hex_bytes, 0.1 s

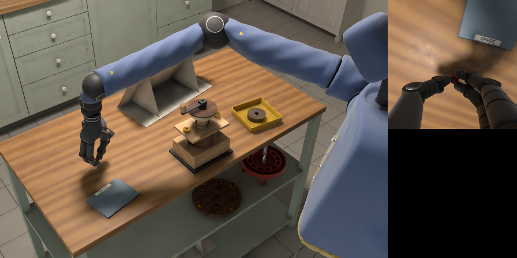R -347 1220 1274, -3 100 -4, -51 -5 -86, 7, tips 0 -15 175, 15 15 177, -15 14 177. Camera 2122, 1 64 76, 100 -1 0

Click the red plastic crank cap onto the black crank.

8587367058008007FFFFF800800800800800800800800800
